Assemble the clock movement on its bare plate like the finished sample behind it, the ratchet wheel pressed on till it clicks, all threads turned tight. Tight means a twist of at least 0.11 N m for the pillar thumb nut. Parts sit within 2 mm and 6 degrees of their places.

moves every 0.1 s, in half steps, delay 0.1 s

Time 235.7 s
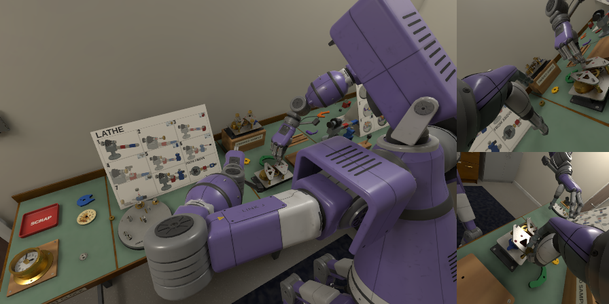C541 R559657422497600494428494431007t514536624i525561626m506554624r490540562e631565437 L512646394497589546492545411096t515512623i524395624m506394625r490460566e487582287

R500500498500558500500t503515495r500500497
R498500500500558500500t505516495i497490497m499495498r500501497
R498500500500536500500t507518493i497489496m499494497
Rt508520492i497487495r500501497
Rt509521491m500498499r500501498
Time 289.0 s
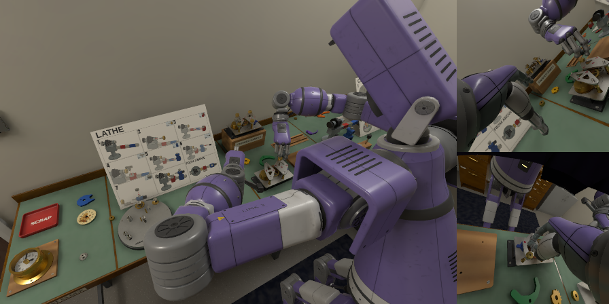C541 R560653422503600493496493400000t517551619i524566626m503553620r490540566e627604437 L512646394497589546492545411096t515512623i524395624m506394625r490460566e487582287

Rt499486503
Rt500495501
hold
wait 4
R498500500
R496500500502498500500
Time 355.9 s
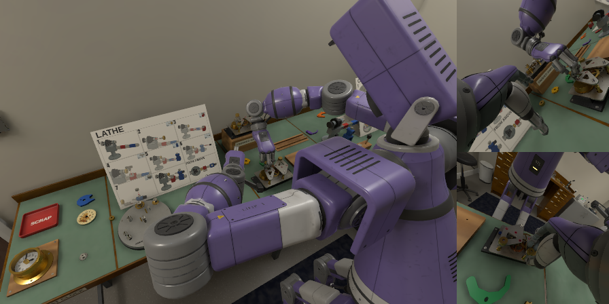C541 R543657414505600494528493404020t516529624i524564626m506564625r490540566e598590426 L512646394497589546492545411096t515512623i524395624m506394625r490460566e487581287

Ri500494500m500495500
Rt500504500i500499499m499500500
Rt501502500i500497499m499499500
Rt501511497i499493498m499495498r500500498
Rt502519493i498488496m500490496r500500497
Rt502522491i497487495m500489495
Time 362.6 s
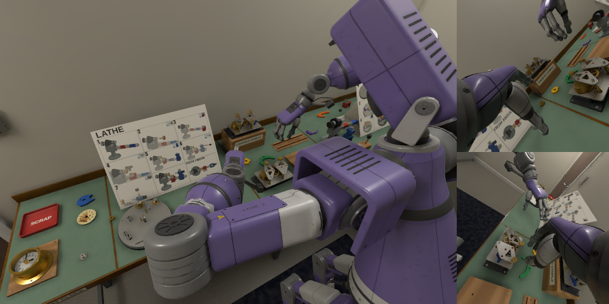C541 R560631423499600500408500461022t515529625i524565626m506565625r490540566e648551433 L512646394497589546492545411096t515512623i524395624m506394625r490460566e487581287

R500500500
B499500500
B491496500
B477490499
B464485499
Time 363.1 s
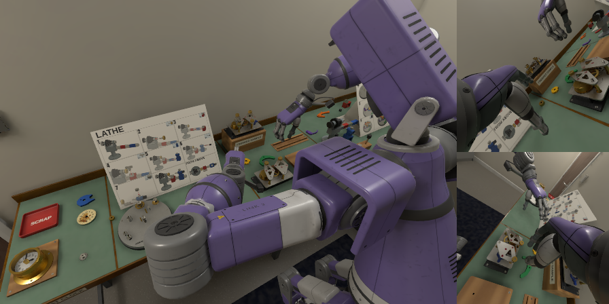C541 R561631423500600500408500461022t515529625i524565626m506565625r490540566e649551432 L513646393498589545492545411096t515512623i524395624m506394625r490460566e488581287

R509496493 B459483498
B463485499
B476490499
hold
hold
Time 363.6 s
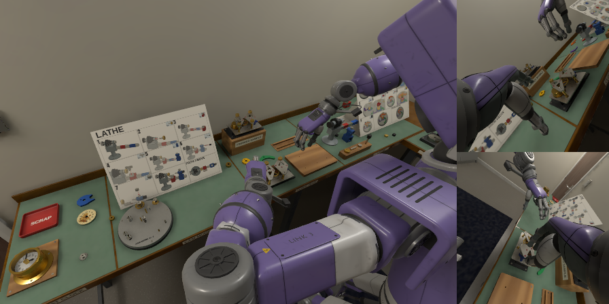C541 R578631410499600500408500462022t515529625i524565626m506565625r490540566e665551419 L529645380497589546491546411096t515512623i524395624m506394625r490460566e503581275

hold
hold
hold
hold
hold
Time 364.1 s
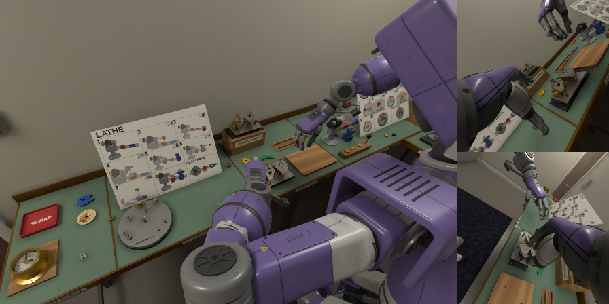C541 R577631411500600500408500462022t515529625i524565626m506565625r490540566e665551419 L529646381498589546491545411096t515512623i524395624m506394625r490460566e503581275

hold
R500498500498500502500
R496496496497502506500
R492492497491504511500
R488486497486508519500
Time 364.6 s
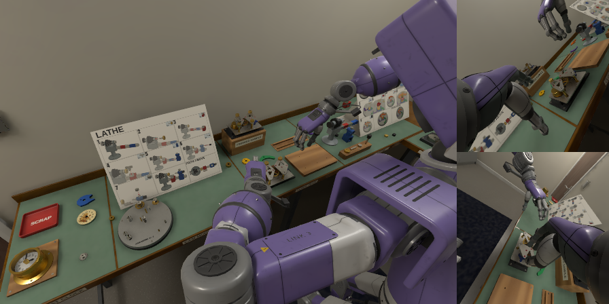C541 R576631410498600499407497462022t515529625i524565626m506565625r490540566e666552420 L529646381498589546491545411096t515512623i524395624m506394625r490460566e503581275

R484478499482512526500e537534511
R484470505479516532500e547542510
R486462519475522538500e557556509
R493456537474530543500e571564504
R505452556476538544500e580568497
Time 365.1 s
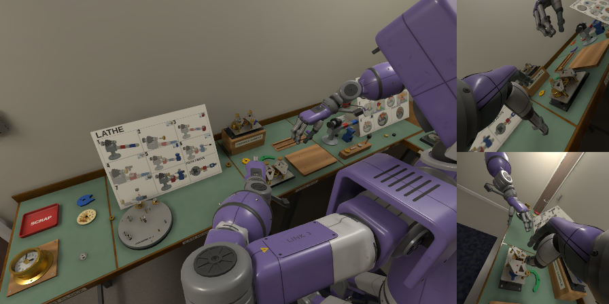C541 R571624411471594484408468477022t515529625i524565626m506565625r490540566e676563422 L528646381498589546491545411096t515512623i524395624m506394625r490460566e503581275

R523454576478548544500e585572486
R545462596479556538500e590570474
R573474618481564534500e601570459
R602486627484568526500
R633502632484574518500
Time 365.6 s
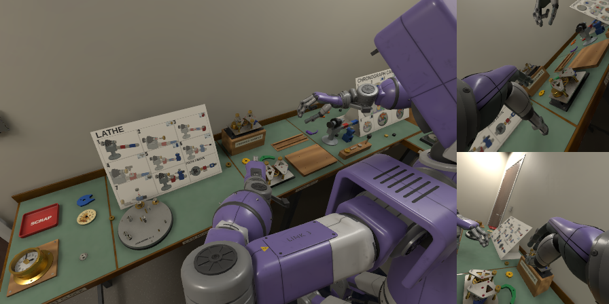C541 R579612434433573490427437526022t515529625i524565626m506565625r490540566e700580417 L529646381498589546491545411096t515512623i524395624m506394625r490460566e503581275

R660518622485576507500e593538419
R683530608486576497500e588524410
R699540586485574487500
R710542561484572479500
R710540533484564473500
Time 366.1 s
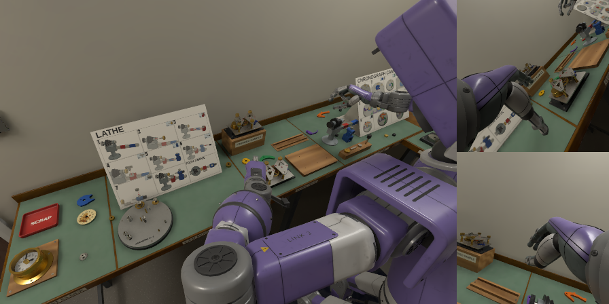C541 R623617466437572529466441573022t515529625i524565626m506565625r490540566e724588395 L529646381498589546491545411096t515512623i524395624m506394625r490460566e503581275

R704534507483558467500
R686524487481552466500e530440415
R670514470479546466500
R655502460479540466500
R630494454481532470500
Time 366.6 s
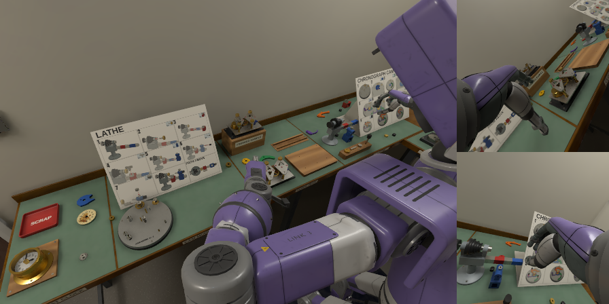C541 R677626468478590538496460592022t515529625i524565626m506565625r490540566e736578370 L529646381498589546491545411096t515512623i524395624m506394625r490460566e503581275

R606492454483526471500
R581488460484520477500e495452462
R561488466486516481500e493456470
R538490474491510487500
R523494484495506492500
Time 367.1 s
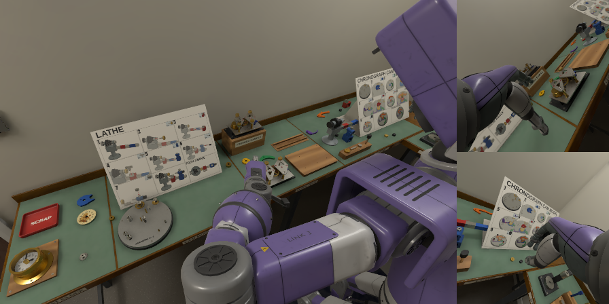C541 R705623456508596526510474596022t515529625i524565626m506565625r490540566e736564356 L529646381498589546491545411096t515512623i524395624m506394625r490460566e503581275

R512498495498502496500
R502500500
hold
hold
hold
hold
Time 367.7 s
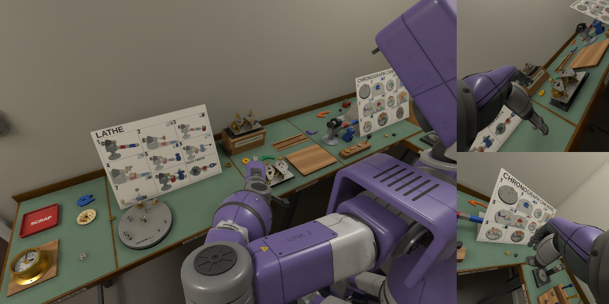C541 R708622454512597523511476596022t515529625i524565626m506565625r490540566e735562355 L529646381498589546491545411096t515512623i524395624m506394625r490460566e503581275

R508520517496502502500t500497500i500503500m500503500
R517542533492502505500
R522556542491502507500m500502500
R522560544489502507500
R522560544488502505500
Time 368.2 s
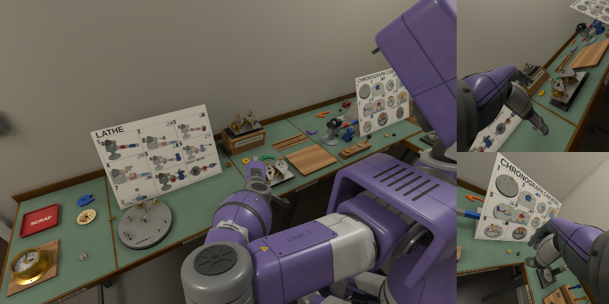C541 R712632461509598517513482597027t514526625i524568626m506568625r490540566e735565362 L529646381498589546491545411096t515512623i524395624m506394625r490460566e503581275

R522558544490504505500
R522558546490504505500
R522560546489502507500
R522560546489502507500
R522558544490502505500
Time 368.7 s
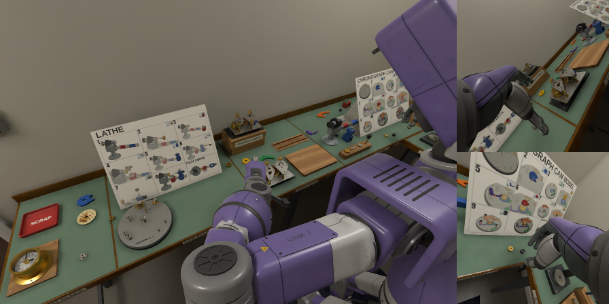C541 R717648472503600506516494598027t514526625i524568626m506568625r490540566e733574377 L529646381498589546491545411096t515512623i524395624m506394625r490460566e503581275

R520550538492502505500
R517538529494502503500
R510522517
hold
R500498500500500500500
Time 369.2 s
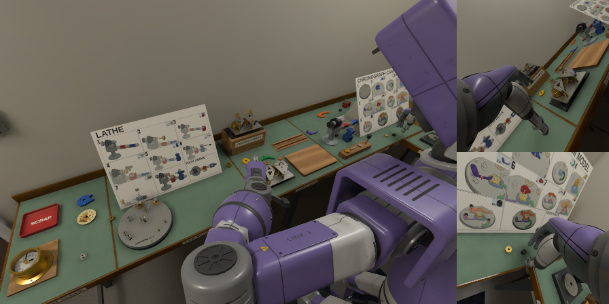C541 R721658480500600500518500598027t514526625i524568626m506568625r490540566e729583387 L529646381498589546491545411096t515512623i524395624m506394625r490460566e503581275

hold
hold
hold
R482514506
R465528509
R455534512
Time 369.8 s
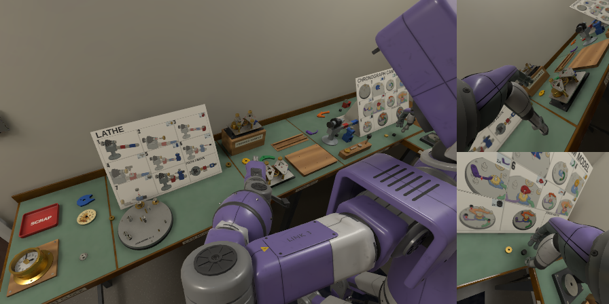C541 R720659480500600500518500598027t514526625i524568626m506568625r490540566e729584387 L529646381498589546491545411096t515512623i524395624m506394625r490460566e503581275

R457534512
R467536507
R484532503
R494532501
R498528500
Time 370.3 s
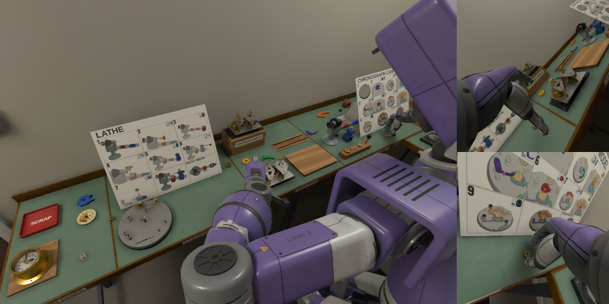C541 R711668483500600500518500598027t514526625i524568626m506568625r490540566e726590392 L528646381498589546491545411096t515512623i524395624m506394625r490460566e503581275

R500516500
hold
hold
Rt500507500i500493500m500495500
hold
R500502500i500493500m500495500
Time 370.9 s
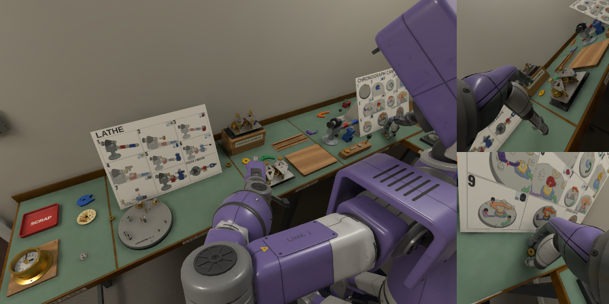C541 R711672483500600500518500598026t515527625i524567626m506567625r490540566e725592393 L528646381498589546491545411096t515512623i524395624m506394625r490460566e503581275

Rt500506500i500492500m500495500
Rt500506500i500493500m500495500
Rt500504500i500492499m500495500
Rt501500499i499498499
Rt501508498i499494498m500498499r500500499
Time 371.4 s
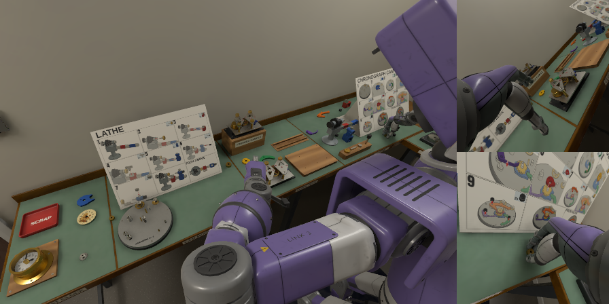C541 R711672483500600500518500598011t514533626i525558627m506560626r490540566e725592393 L529646381498589546491545411096t515512623i524395624m506394625r490460566e503581275

Rt502513496i498493498m500497498r500500497
Rt502514496
Rr500500497
Rt502511497i498493497r500500497
Rm500496498
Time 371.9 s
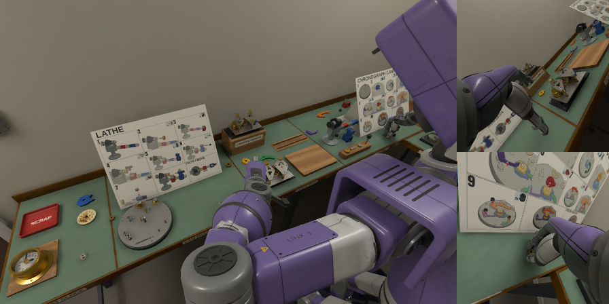C541 R711672483500600500518500598009t514534625i525557627m507559625r490540563e725592393 L528646381498589546491545411096t515512623i524395624m506394625r490460566e503581275

Rt503511497r500500497
hold
R502488498r500501497 L491500509
R502464496 L474500522
R502448496 L463500530
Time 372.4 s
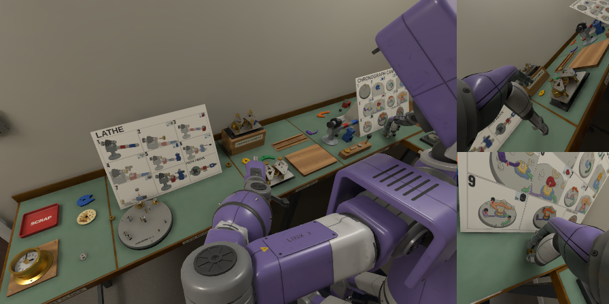C541 R711671482500600500518500598010t514534625i524558626m507559625r490541559e726591393 L528646382498589546491545411096t515512623i524395624m506394625r490460566e503582275

R503452494r500501498 L462500528
R504460496 L468500523
R502464496 L474498522
R502464496 L474498522
R493454491500498500500 L472500523500498498500
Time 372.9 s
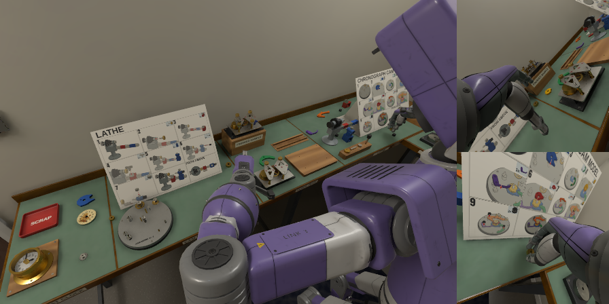C541 R711659481500600500518500598010t514534625i524558626m507559625r490542556e728586389 L519646389498589545491545411096t515512623i524395624m506394625r490460566e501583279

R478440484500494500500 L470500525
R455434474500488500500 L476500520
R430450462500480500500e510486479 L489500509
R414462456500474500500
R408468456500474500500
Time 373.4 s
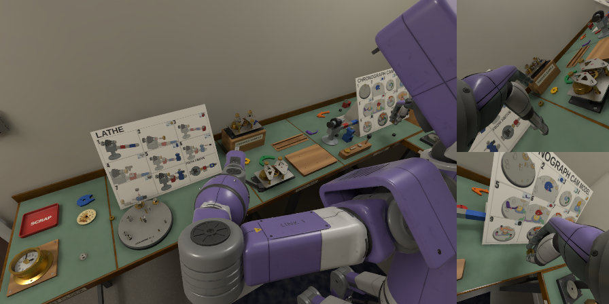C541 R702645475500600500509500600010t514534625i524558626m507559625r490542556e731580384 L513646394498589545492545411096t515512623i524395624m506394625r490460566e500581285

R408472456498474500500
R404478457498474500500
R406486456498474500500
R404494457498476500500
R402502457500476502500
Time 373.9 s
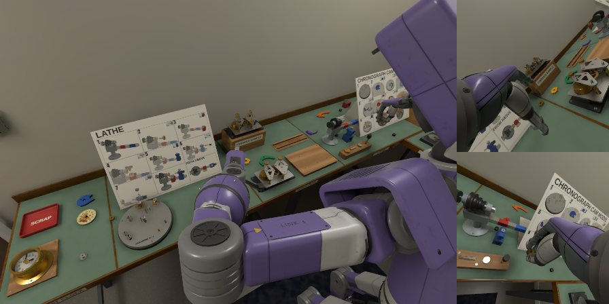C541 R677638463501600500484500599010t514534625i524558626m507559625r490542556e731580383 L513646394498589545492545411096t515512623i524395624m506394625r490460566e500581285

R400506457500476502500
R402506457498478500500
R402506457498476500500
R404506457500476500500
R404506457500478502500
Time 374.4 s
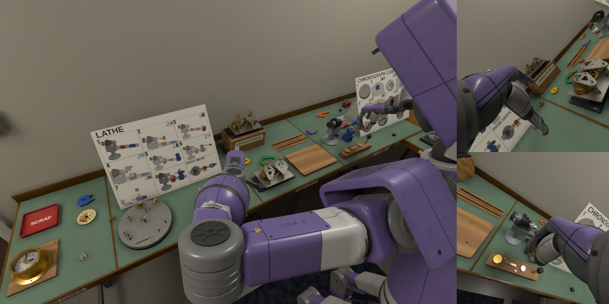C541 R650639451501600500463500593010t514534625i524558626m507559625r490542556e726587393 L513646394498589545492545411096t515512623i524395624m506394625r490460566e500581285

R399504455500478502500e451542555
R402504457500476500500
R402506457500476500500
R405508454498480500500
R407508452498486500500
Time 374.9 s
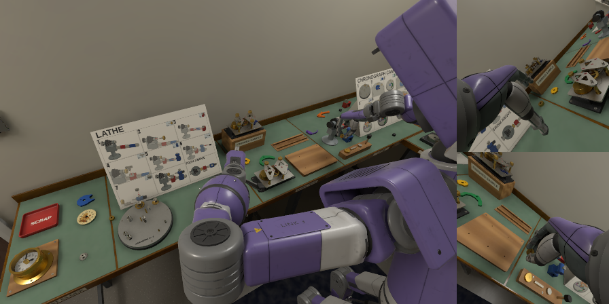C541 R624641439500600500444500583010t514534625i524558626m507559625r490542556e712599407 L513646394498589545492545411096t515512623i524395624m506394625r490460566e500581285

R407508448500492500500
R405510446500496502500
R407510444500496502500e395536536
R409510446e392528530
R409510446500498500500e388528522
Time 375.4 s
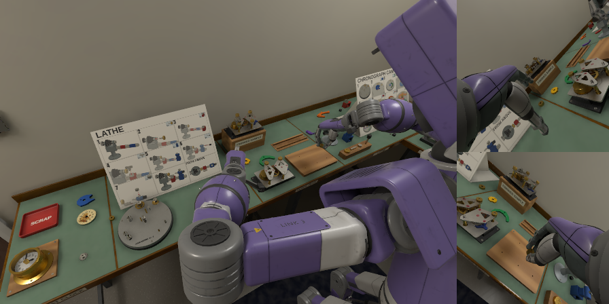C541 R599643425500600500438500578010t514534625i524558626m507559625r490542556e687611419 L513646394498589545492545411096t515512623i524395624m506394625r490460566e500581285

R411512446500498500500e388526510
R409510444500496500500e386522502
R409510444e389518494
R411512446500498500500e392514488
R421512453
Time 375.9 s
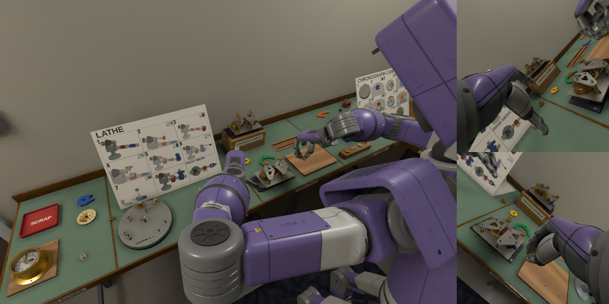C541 R574646410500600500436500577010t514534625i524558626m507559625r490542556e657618421 L513646394498589545492545411096t515512623i524395624m506394625r490460566e500581285

R438518461500498502500
R462526477500498502500
R485534491
R498530498
hold
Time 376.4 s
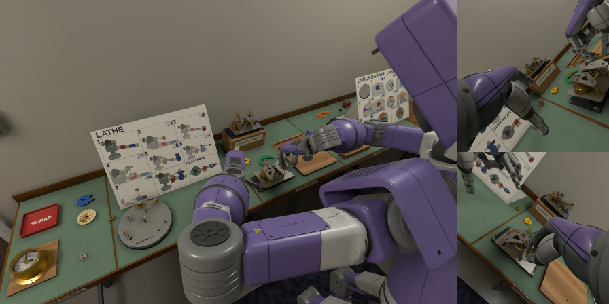C541 R560652402500600500435500576010t514534625i524558626m507559625r490542556e642621417 L513646394498589545492545411096t515512623i524395624m506394625r490460566e500581285

hold
R500500500
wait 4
R502502500
R502506500
R500508500
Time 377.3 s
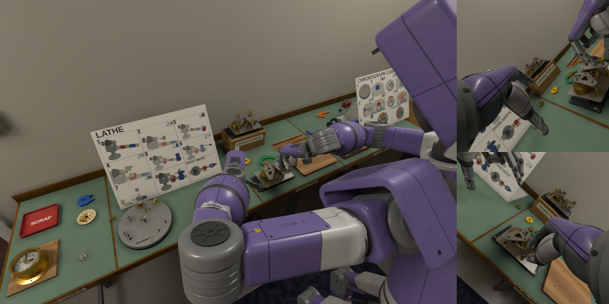C541 R560654402500600500435500576010t514534625i524558626m507559625r490542556e643623417 L513646394498589545492545411096t515512623i524395624m506394625r490460566e500581285

R500508500
R500508500
R500506500
hold
hold
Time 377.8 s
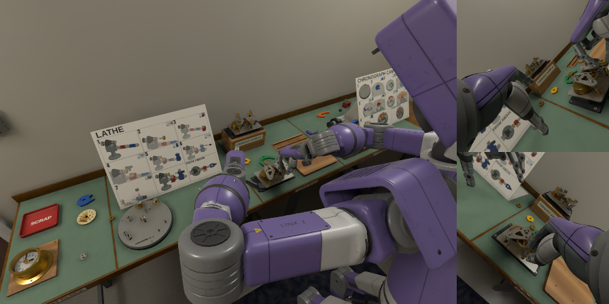C541 R560656402500600500435500576010t514534625i524558626m507559625r490542556e643624416 L513646394498589545492545411096t515512623i524395624m506394625r490460566e500581285

hold
R500502500500520500500t503515495i498491497m499495498r500501500
R500502498500540500500t503516495e465504487
R500502498500548498500t504516495e455490492
R500502500500546498500m500494498e455478496
R500502500500530500500
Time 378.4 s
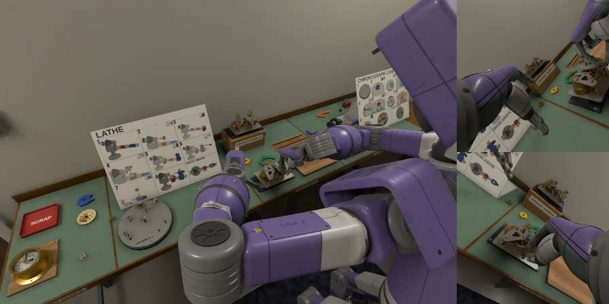C541 R560656402500600500454500589009t513535624i524558626m506559625r490543556e637623415 L513646394498589545492545411096t515512623i524395624m506394625r490460566e500581285

hold
hold
R500502500500496498500t503511497i498493498m500496498e501488506
R500502500500486498500t501504499i499497499m500499499e507474515
R500502500500448500500t500499500i500501500m500501500e541462532
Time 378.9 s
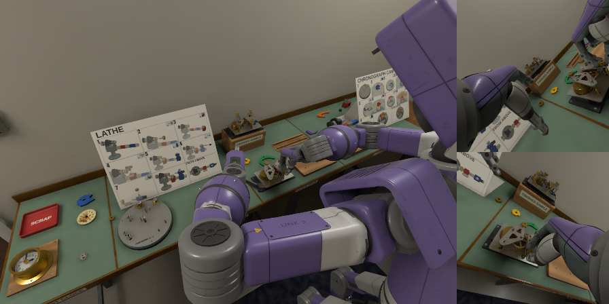C541 R560656402500600500466500594009t514535625i525558626m506559625r490543556e634621415 L513646394498589545492545411096t515512623i524395624m506394625r490460566e500581285

R500502500498410500500t500499500i500501500m500501500
R502502500498390500500t500498500i500502500m500502500
R502502500500388500500t499498500i500502500m500503500
R502500500498388500500t500495500i500507499m500506500r500499501
R500500500498390500500t500497499i499506498m500506500r500499505e542452518
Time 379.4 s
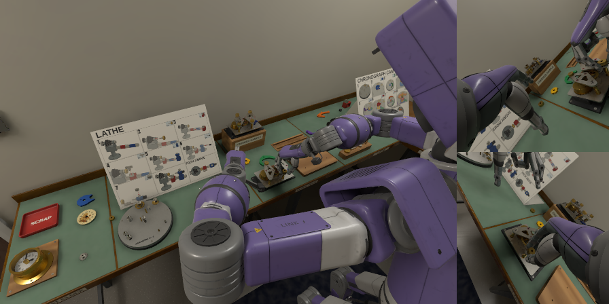C541 R561657402501600500410501544015t514532625i525561627m506561625r490543556e651612423 L513646394498589545492545411096t515512623i524395624m506394625r490460566e500581285

R500500502498402502500m500506501r500499505e514430519
R498498504498412502500t501500500i499500500m500505501r500499505e491428515
R499498506498418500500r500499505
R496498504498416500500m500501500r500499504
R498498500498412502500i500499500m500497500r500499503
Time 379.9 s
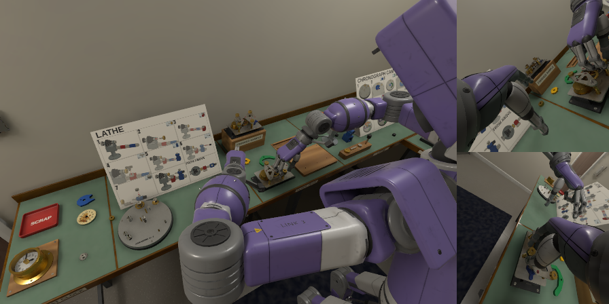C541 R561657402501600501409502458024t515529624i524566625m506569625r490541563e653598426 L513646394498589545492545411096t515512623i524395624m506394625r490460566e500581285

R498500498498402502500m500496500e432516486
R498500500500394500500
R496500500500388500500
R498500498500384500500
R498500498500386500500e389484450
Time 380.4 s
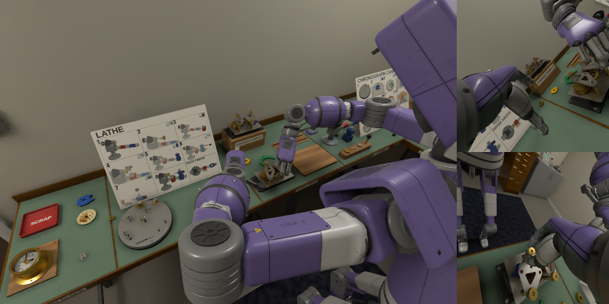C541 R560657403500600500478500402021t515529625i524565625m506565625r490540566e634602422 L513646394498589545492545411096t515512623i524395624m506394625r490460566e500581285

R498500500502388498500
R498500500502414498500
R500500500502462498500
hold
hold
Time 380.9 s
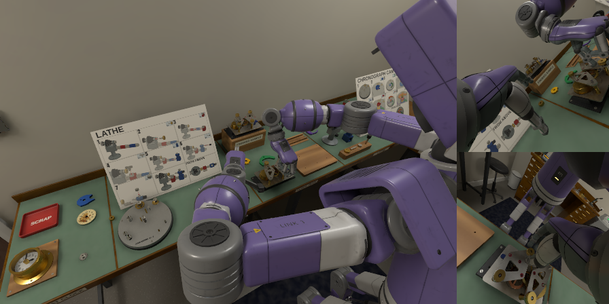C541 R560656402500600499555499416021t515529625i524565625m506565625r490540566e613600410 L513646394498589545492545411096t515512623i524395624m506394625r490460566e500581285

R500500500502500500500
R498500500
Rt500504500i500496500m500497500
Rt500506500i500495500m500495500
Ri500495500m500495500
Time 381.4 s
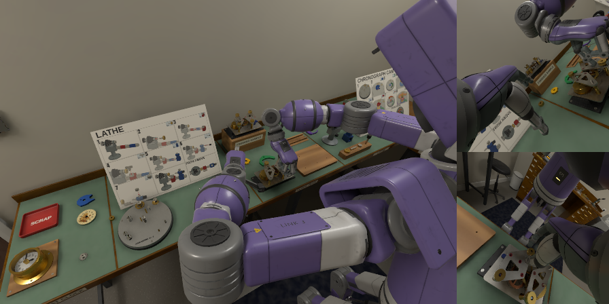C541 R560656402500600500555500417020t515530625i524564626m506564625r490540566e613599410 L513646394498589545492545411096t515512623i524395624m506394625r490460566e500581285

Rt500505500i500494500m500495500
Rt500502500i500499500m500499500
Rt500508497i499496498m500497498r500500499
Rt501515494i499494497m500494496r500500497
Rt502518493i499492497m500492496
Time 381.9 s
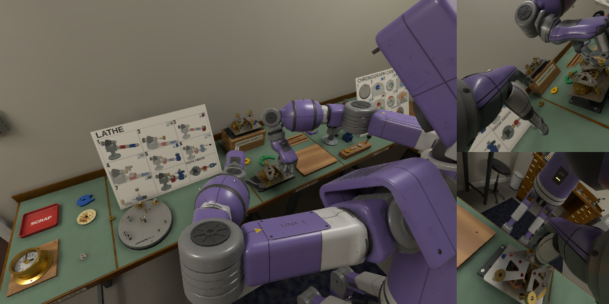C541 R560656402500600500555500417011t515534625i524560625m506560625r490540565e613599410 L513646394498589545492545411096t515512623i524395624m506394625r490460566e500581285

R500500500500510500500r500500497
R502500500500552500500i498492497r500500497e541504528
R502502500500592500500
R502500500500610502500r500500497e601514555
R502500500500614502500
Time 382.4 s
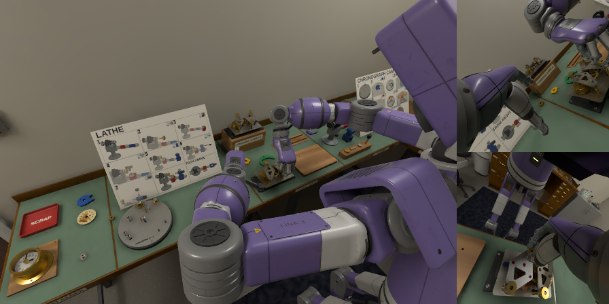C541 R560657403501600500512500401009t515536624i524560625m507560625r490540560e621601416 L513646394498589545492545411096t515512623i524395624m506394625r490460566e500581285

R502500500500614500500r500501497e610504540
R500500500500612500500
R500500500500600502500e582482521
R500500500498592502500r500501499
R500500500498586502500
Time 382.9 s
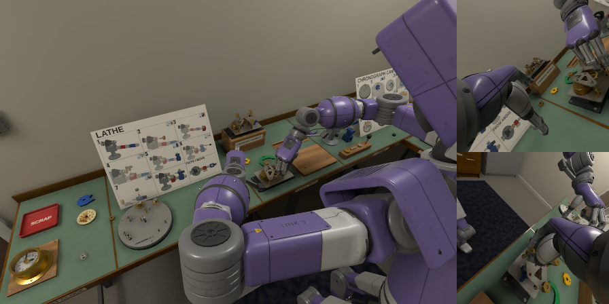C541 R561657402501600501423501436009t515536624i524560625m507560625r490541557e648600425 L513646394498589545492545411096t515512623i524395624m506394625r490460566e500581285

R500500498500582502500
R500500498500580500500r499501499e518498502
R500500498500582500500
R498500500500588500500
R498500500500594500500
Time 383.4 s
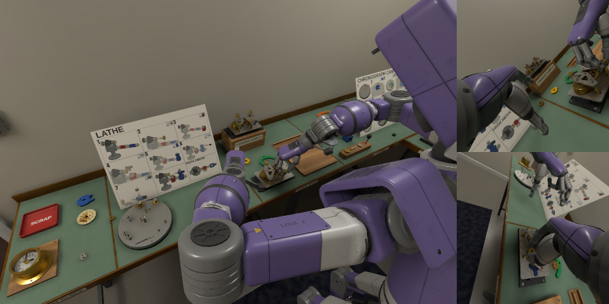C541 R561657402501600500400501507009t515536624i524560625m507560625r489543556e655598427 L513646394498589545492545411096t515512623i524395624m506394625r490460566e500581285

R498500500500604500500
R498500500502612500500e422534479
R498500500502616500500
R498500500502604500500
R498500500502562498500
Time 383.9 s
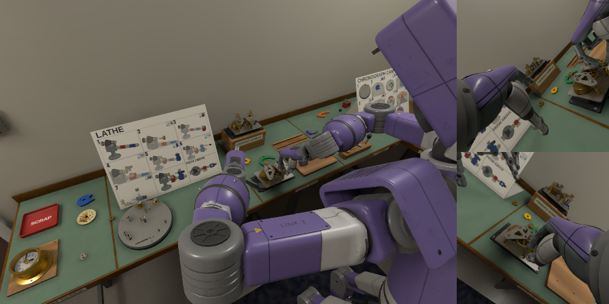C541 R560657402499600499449501586009t515535624i524559625m507560625r489543556e640607422 L513646394498589545492545411096t515512623i524395624m506394625r490460566e500581285

R500500500502524498500e473500490
hold
hold
R500500502500496498500t502512497i499495499m499494498
R500500502500486498500t501503499i500499499m500498499
